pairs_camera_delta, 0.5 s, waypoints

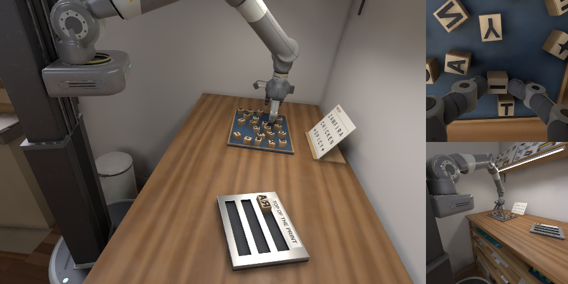R 264 -113 1043, -3 82 57, 23 -55 80, 23, tips 0 -24 176, 30 120 161, 0 23 178, -30 124 158. Base. Camera 484, 5 -85 -53

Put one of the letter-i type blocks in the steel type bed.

position x=+1 y=-28 z=-19 rotation rx=+0.0 ry=+0.5 rz=+0.2 grip=-16 thumb thumb_x=+0 thumb_y=+4 thumb_z=-1 index index_x=+0 index_y=-3 index_z=+2 middle middle_x=+0 middle_y=-6 middle_z=-2 ring ring_x=+0 ring_y=-11 ring_z=+8 | base forward=+0 left=+0 turn_left=+0.0
